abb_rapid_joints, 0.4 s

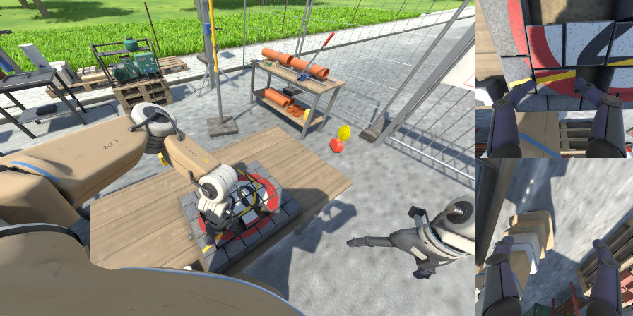R joints 107 46 -117 126 -71 0 -95, 308 -298 1006, 0 0 -100, -14 -99 0, 126, tips 0 -74 146, 0 74 147. L joints 79 12 -119 113 -64 -22 -29, 249 144 869, 0 0 -100, 80 -60 0, 66, tips 0 44 146, 0 -39 147. Torso joints 616. Base. Camera 91 26 1485, 64 24 -73, 35 -94 0
T_ROB_R: MoveAbsJ [106.5,46.4,-117.5,126.5,-70.8,-0.2,-94.6], vmax, fine, tool0;
T_ROB_R: g_MoveTo 126.1;
T_ROB_R: Set_thumb [0.0,-74.5,146.1];
T_ROB_R: Set_index [0.0,73.8,146.7];
T_ROB_L: MoveAbsJ [79.2,12.5,-119.1,112.8,-64.2,-21.9,-29.0], vmax, fine, tool0;
T_ROB_L: g_MoveTo 65.8;
T_ROB_L: Set_thumb [0.0,43.7,146.4];
T_ROB_L: Set_index [0.0,-38.7,147.4];
Set_torso [615.7];
Set_base [0.0,0.0,0.0];

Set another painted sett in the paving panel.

T_ROB_R: Set_thumb [0.0,-74.4,146.1];
T_ROB_R: Set_index [0.0,73.6,146.8];
T_ROB_L: MoveAbsJ [85.3,13.3,-115.2,120.8,-69.0,-17.6,-21.8], vmax, fine, tool0;
T_ROB_L: g_MoveTo 111.6;
T_ROB_L: Set_thumb [0.0,65.0,146.4];
T_ROB_L: Set_index [0.0,-64.8,146.4];
Set_base [-0.1,0.1,0.0];
